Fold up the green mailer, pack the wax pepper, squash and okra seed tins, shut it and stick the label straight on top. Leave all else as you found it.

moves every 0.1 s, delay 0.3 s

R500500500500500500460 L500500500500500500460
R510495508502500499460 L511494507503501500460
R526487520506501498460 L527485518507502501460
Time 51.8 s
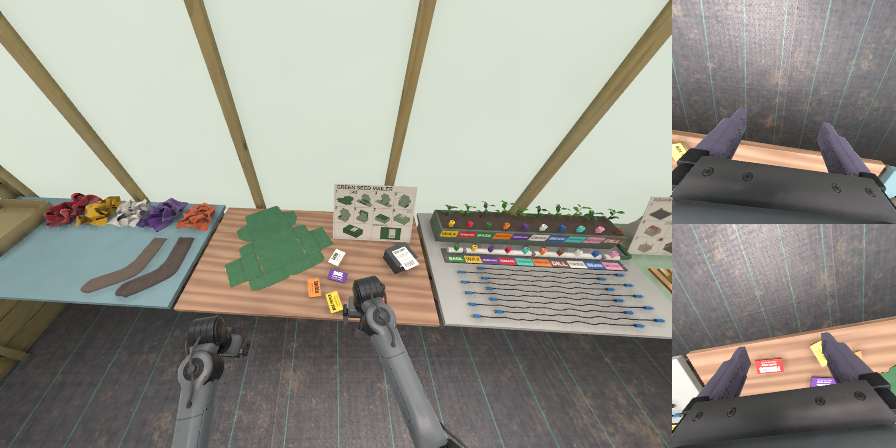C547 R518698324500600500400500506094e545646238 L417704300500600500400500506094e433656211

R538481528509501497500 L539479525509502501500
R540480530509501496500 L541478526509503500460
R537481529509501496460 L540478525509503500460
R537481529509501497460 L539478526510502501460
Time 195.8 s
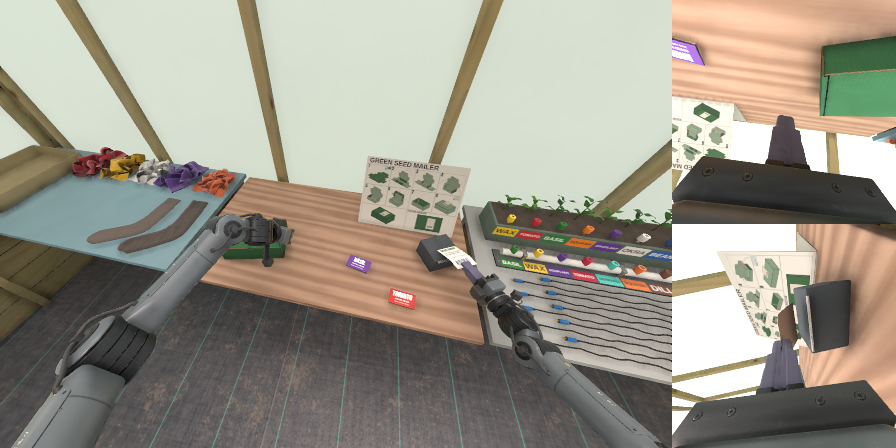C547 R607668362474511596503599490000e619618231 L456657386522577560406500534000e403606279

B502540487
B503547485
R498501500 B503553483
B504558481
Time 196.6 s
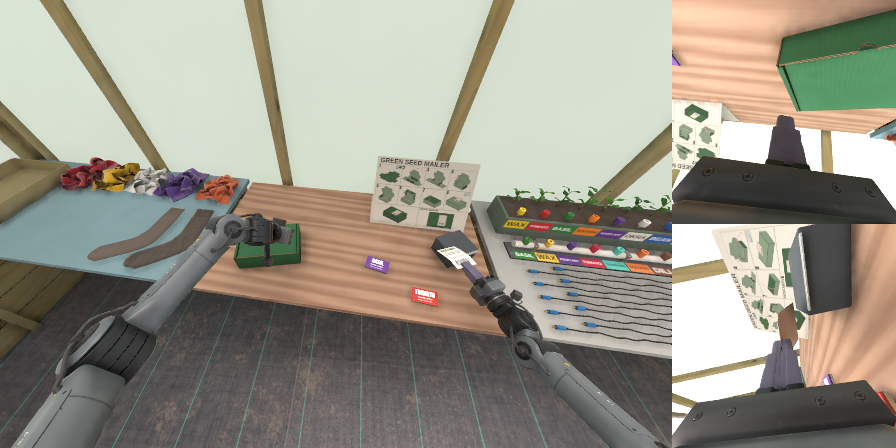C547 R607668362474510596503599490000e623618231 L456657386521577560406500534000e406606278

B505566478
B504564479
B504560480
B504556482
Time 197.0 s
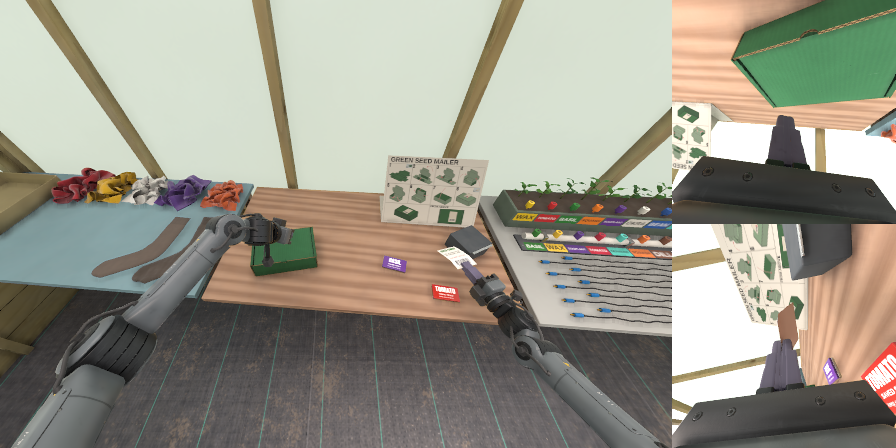C547 R607668362474510596503599490000e623618231 L456657386521577560406500534000e407606278

B503551484
B502544486
B502536488
B502528490
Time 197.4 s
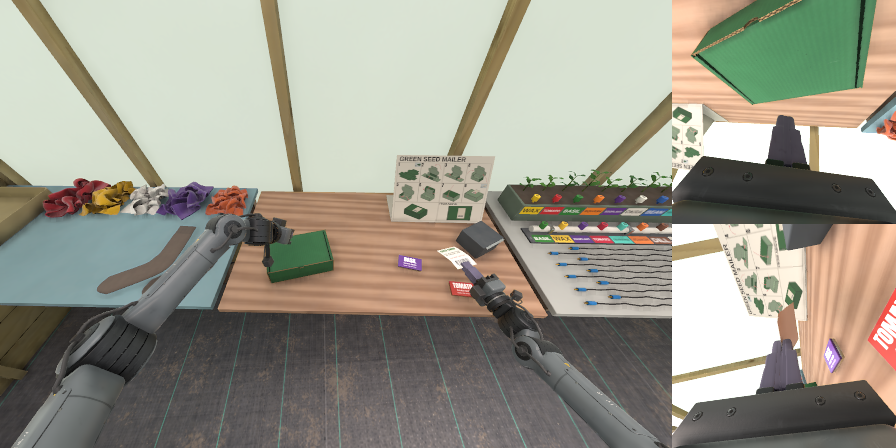C547 R606668362474510596503599490000e622618231 L456657386521577560406500534000e406606278

B501520493
B500511496
hold
hold
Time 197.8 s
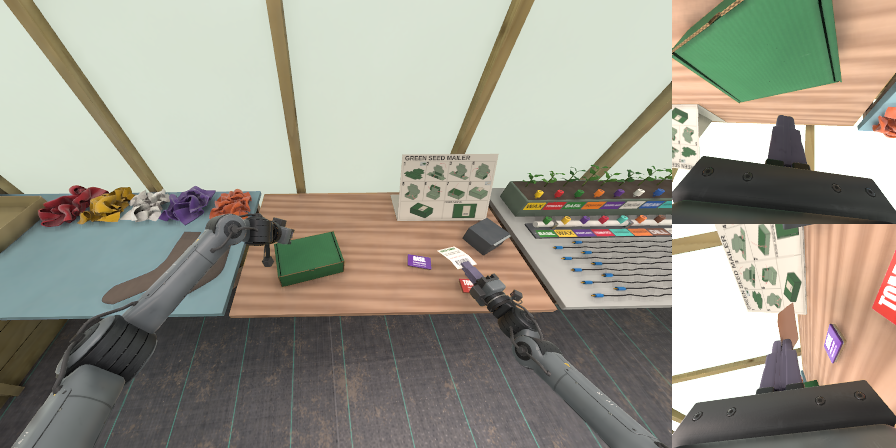C547 R606668362474510596503599490000e620618231 L456657386521577560406500534000e404606279

hold
hold
hold
hold
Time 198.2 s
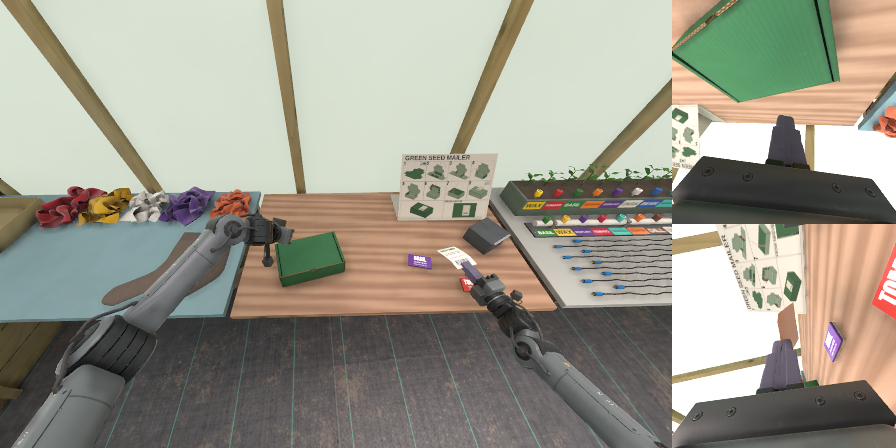C547 R607668362474510596503599490000e620618231 L456657386522577560406500534000e403606279

hold
R478500502
R455500503499500500500
R446500503
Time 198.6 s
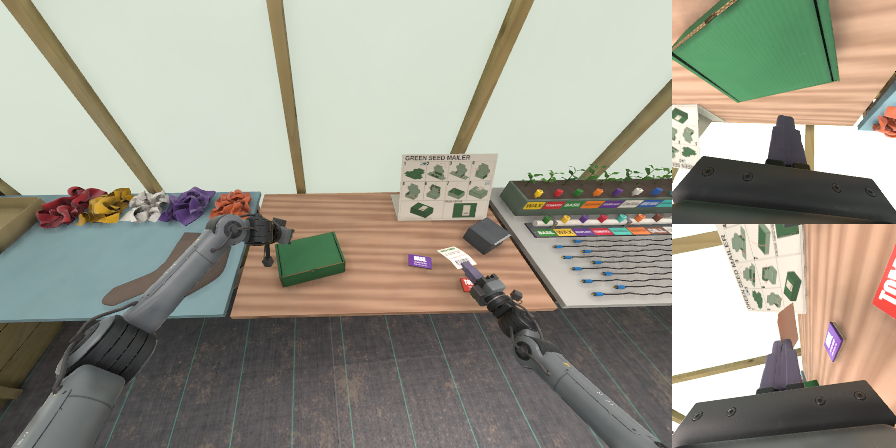C547 R606668362474510596503599490000e620618231 L456657386522577560406500534000e403606279

R448499503
R450499503
R449500503499500499500
R448500503
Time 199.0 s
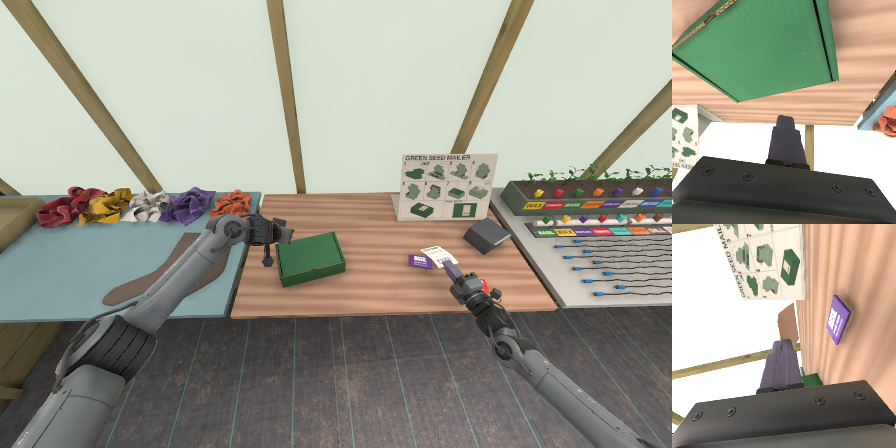C547 R586667363474511596503599489000e617621232 L456657386521577560406500534000e404606279

R449499504499499500500e484508513
R449499504e482508514
R450498504
R448500502499500500500
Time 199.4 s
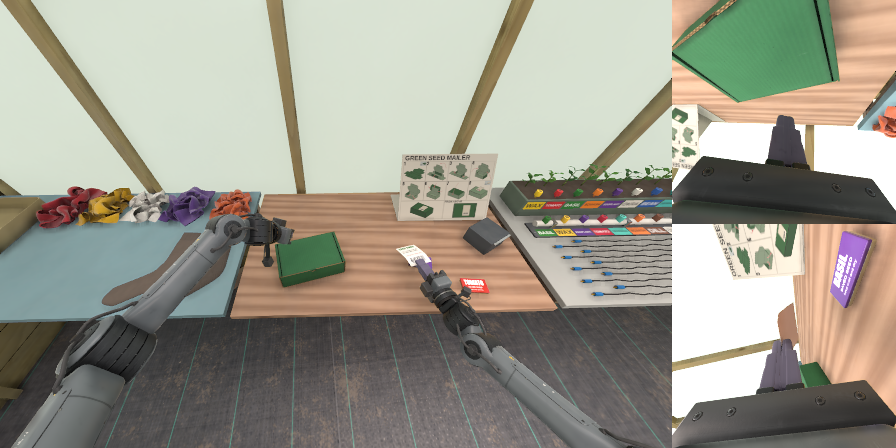C547 R562667365473513596504599488000e610626237 L456657386521577560406500534000e404606279

R449500503
R449499504
R450499504499500499500
R449499503
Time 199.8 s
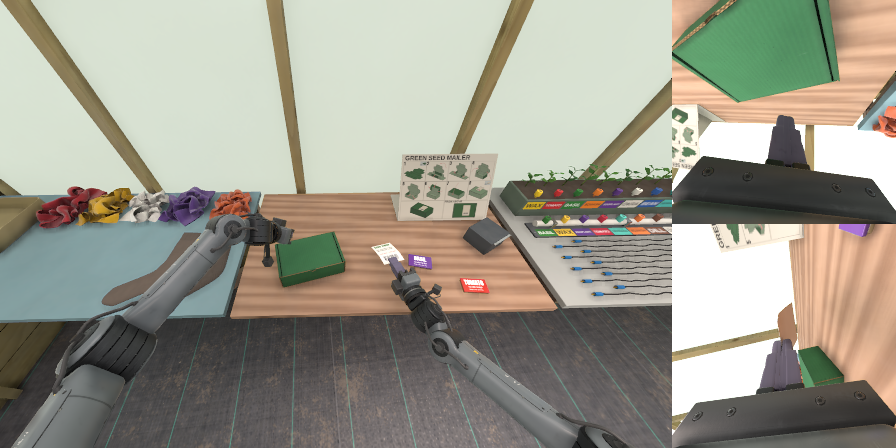C547 R537667367473514595504599487000e599631242 L456657386521577560406500534000e404606279

R449500503499500500500
R449500502e464504514
R449500503499500500500e463502514
R450499504e460502513
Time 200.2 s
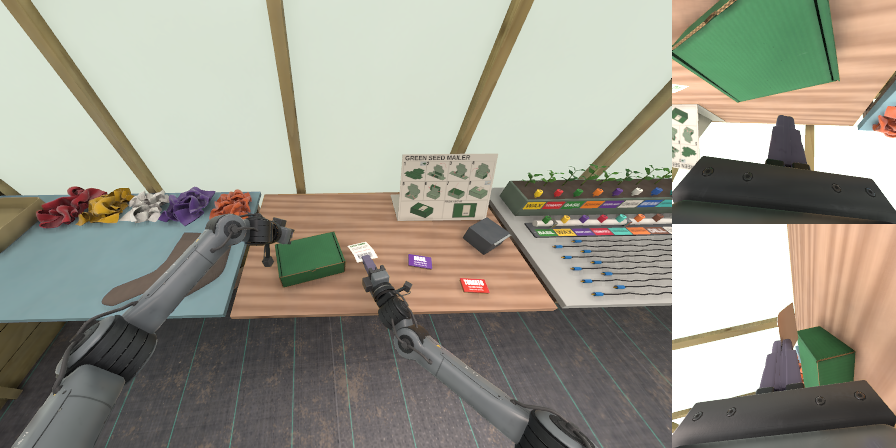C547 R514667368473515595504599485000e585635248 L456657386521577560406500534000e404606279

R449499503
R449499502499500500500
R451500503
R459505506
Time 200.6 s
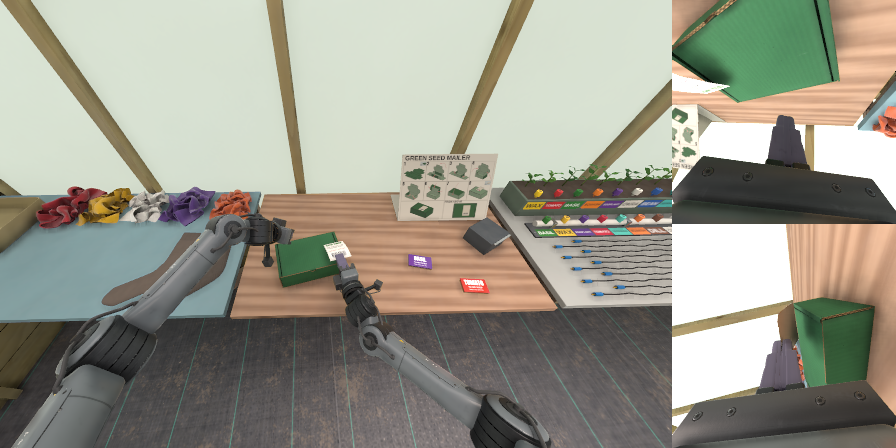C547 R491666370473516595504599485000e567636254 L456657386522577560406500534000e404606279

R469509508499500499500
R483507505
hold
hold
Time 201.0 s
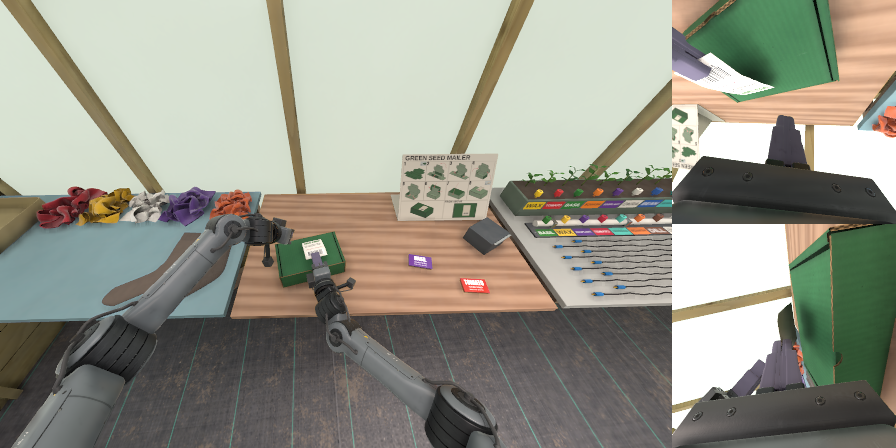C547 R474669372473517595505599484000e547633257 L456657386521577560406500534000e404606279

hold
R498505501 L514513508
R497509501 L527527516
R499510501496500499500 L533531517500499500500
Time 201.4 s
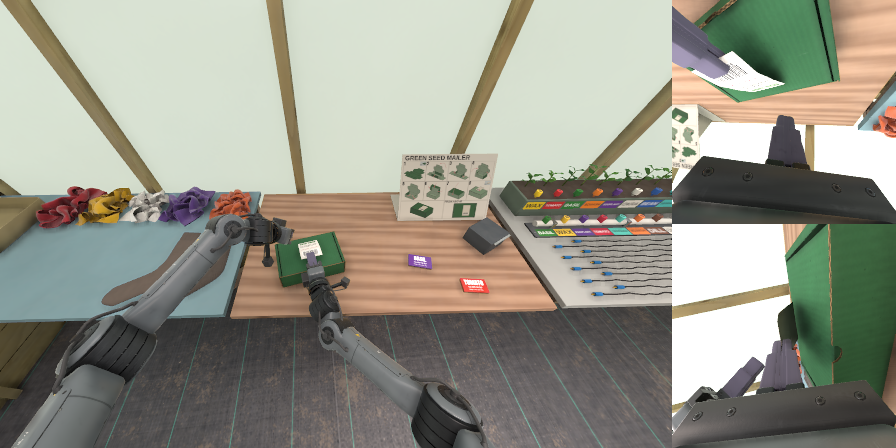C547 R474669373473517595505598483000e545633257 L457657387521577560406500534000e404606279

R501511501492500498500 L529530515
R499509500490499497500 L517529510
R499509499489500497500 L505526504501500500500
R500505500493500498500 L500521500
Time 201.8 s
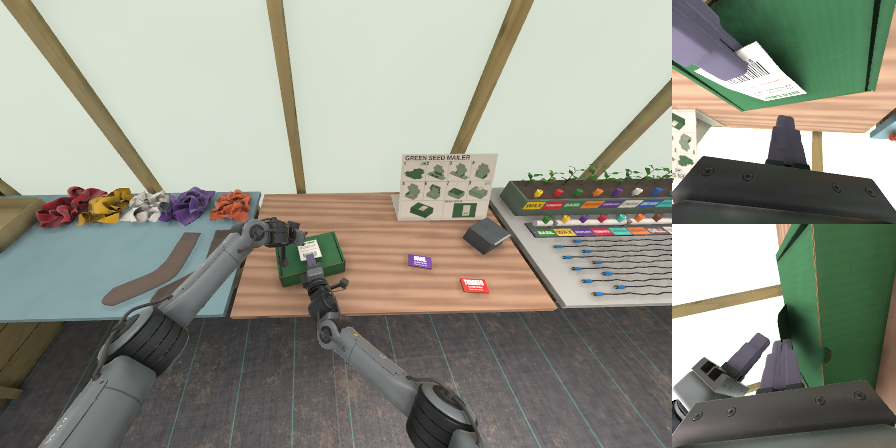C547 R473674373474525593507597476000e542632257 L469671393521577560406500533000e421607283

R499502500 L500516499
R500500500499500500500 L501508500
hold
L500507498
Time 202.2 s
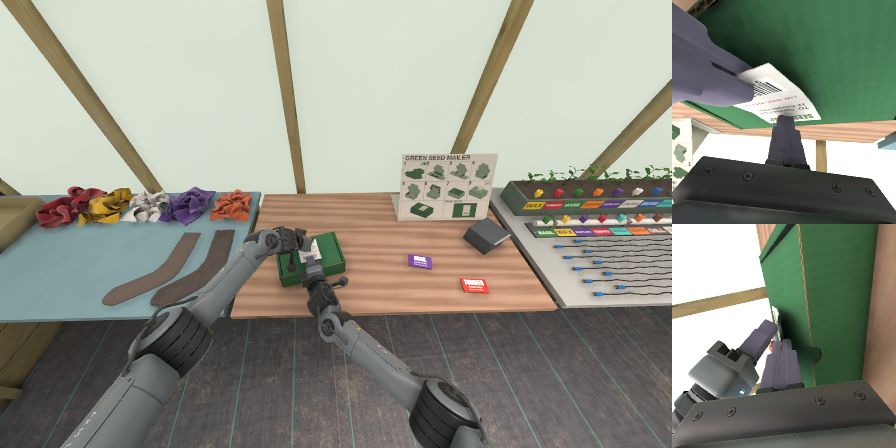C547 R474676373474534591509594468000e544631258 L470678394521576561406500533000e427609283

hold
R500500498500500500513
hold
R500499498
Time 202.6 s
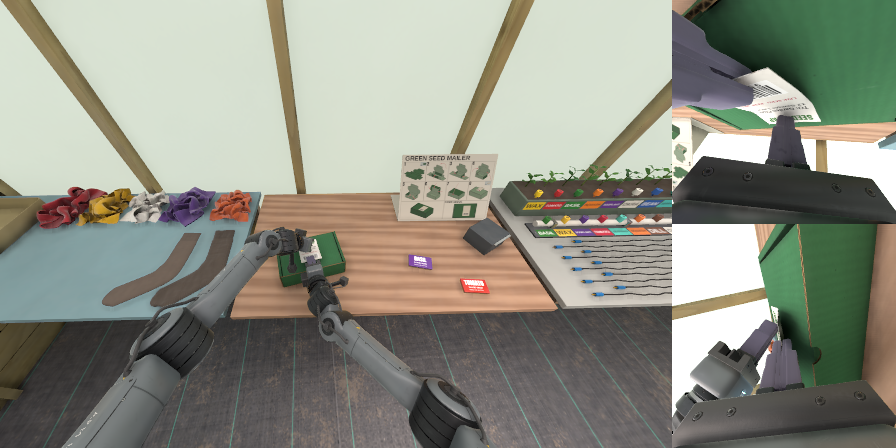C547 R473676373475534590509594467000e544631258 L470678394521576561406500533000e426609283

hold
hold
R500500498
hold
hold
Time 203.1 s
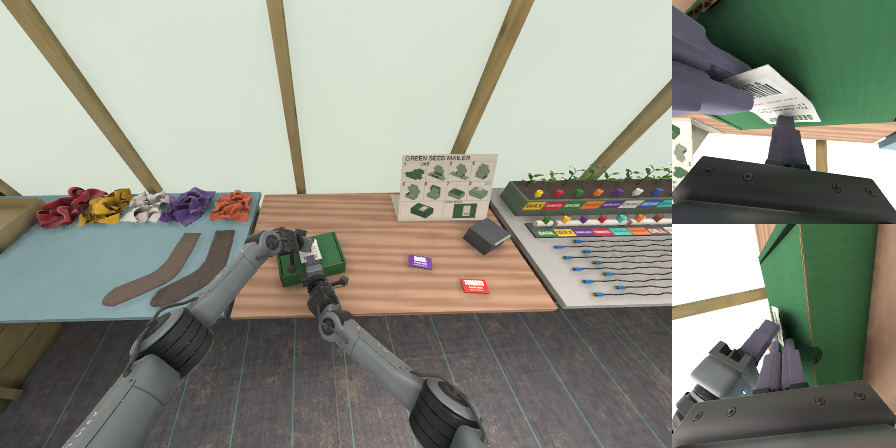C547 R473676373474534590509594467013e544631258 L470678394521576561406500533000e427609283

hold
hold
hold
hold
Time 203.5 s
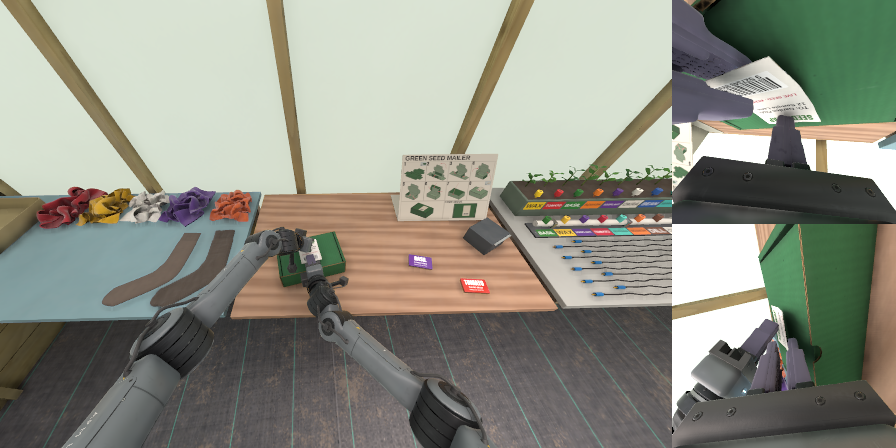C547 R473676373474534590509594467013e544631258 L470678394521576561406500533000e427609283

R501500497
R504499488
R510497481
R525494487496500499500
R539491498493500498500
R547489505492500498500
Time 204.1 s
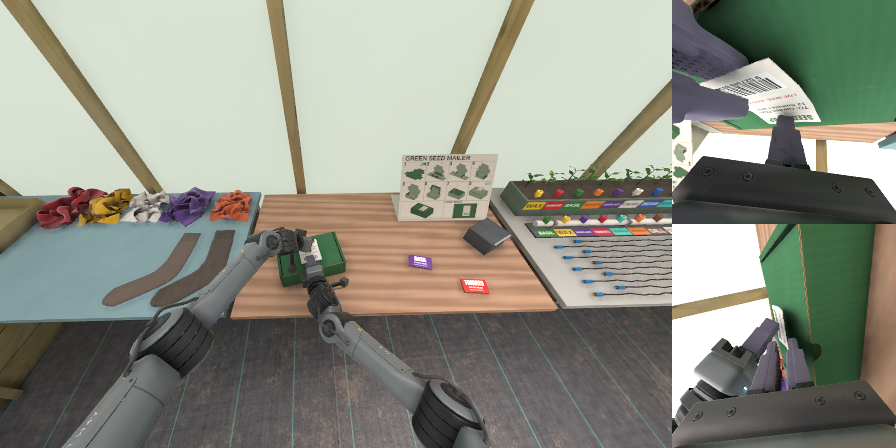C547 R474675370474534590509594467013e550634256 L470678394521576561406500533000e427609283

R548489506491499498500 L501506498
R548489506491499497500 L501502498
R545490506492500497500e530491502 L501497496
R527494503495500499500 L503492490
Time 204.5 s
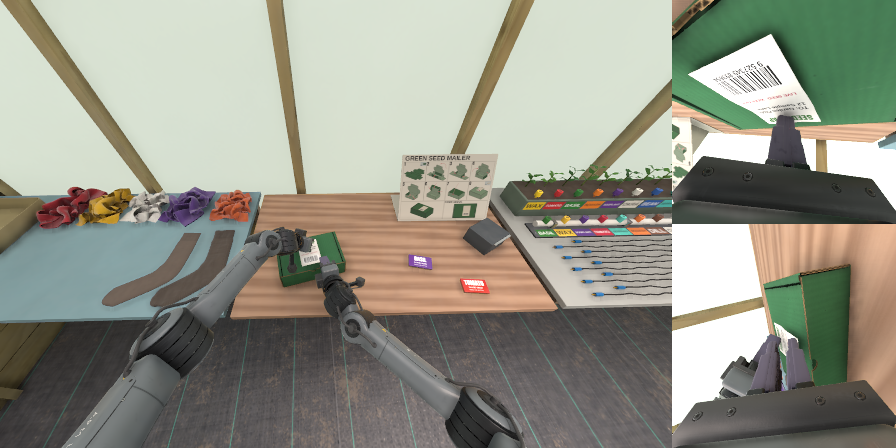C547 R494670369475546585512589456013e568634255 L470678394521576561406500533000e427609283

R508498501498500500500 L504489485
R498500500 L503497481
L504506481
L505512488
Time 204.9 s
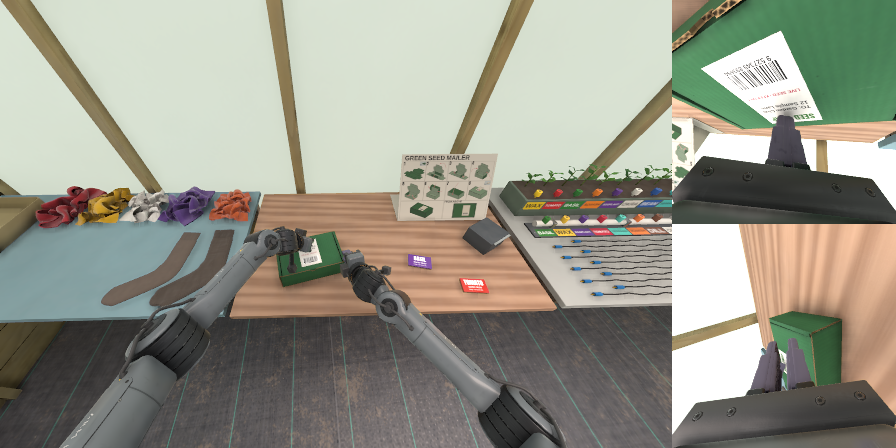C547 R507667371476553582515585449013e576632256 L471675390521576561406500533000e421611281

L502514497
L500509500
L499506499
L499502498e499496502
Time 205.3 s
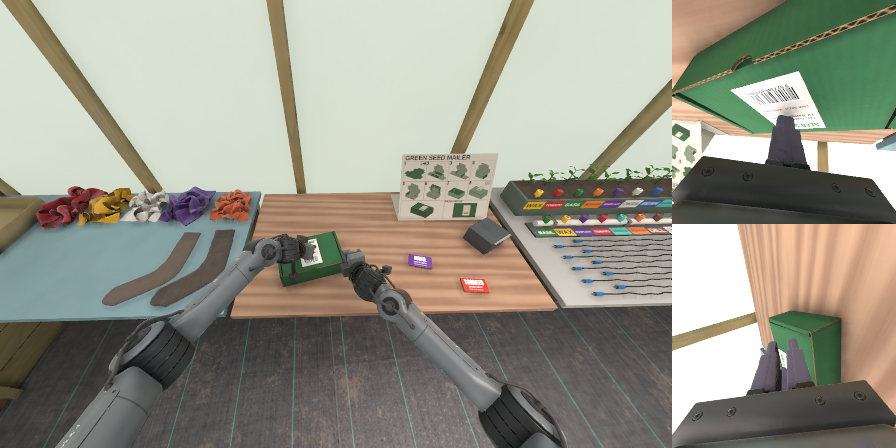C547 R506667371477553582514585449013e576632256 L472678386521576561406500533000e418615278

L499496497
L501490491
L504488484
L506498480
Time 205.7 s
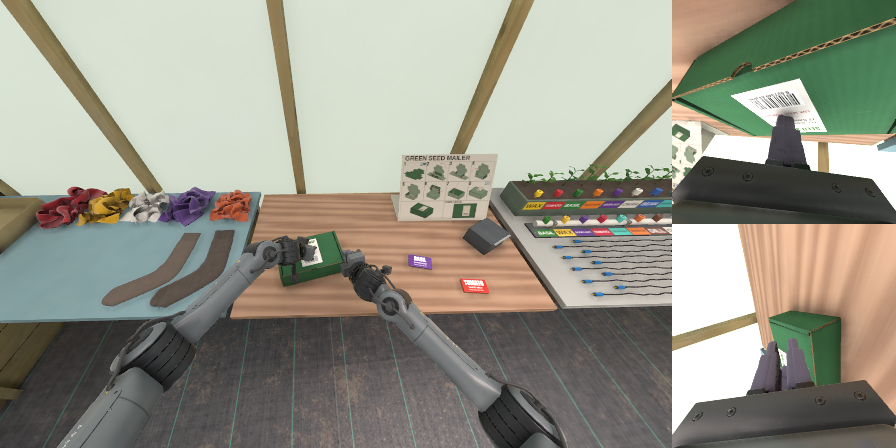C547 R506667371477553582514585449013e576632256 L472678385521576561406500533000e417614279

L506507480
L504513488
L501514497
L500509500
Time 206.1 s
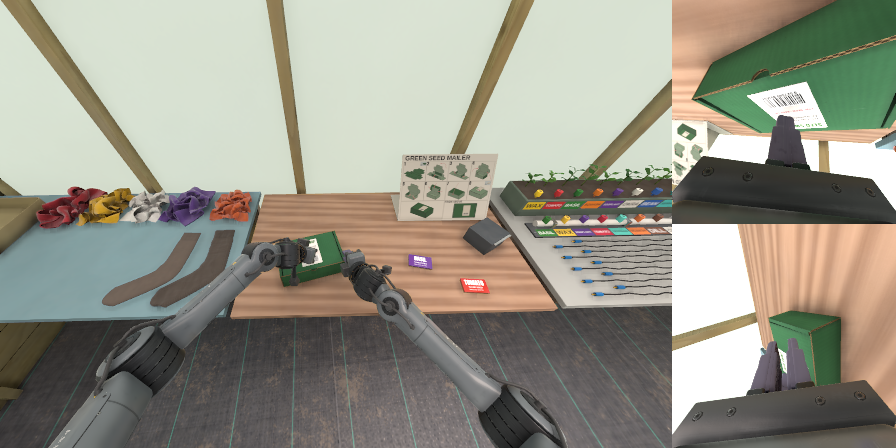C547 R506667371477553582514585449013e576632256 L475676377521577561406500533000e411617275

hold
hold
hold
hold
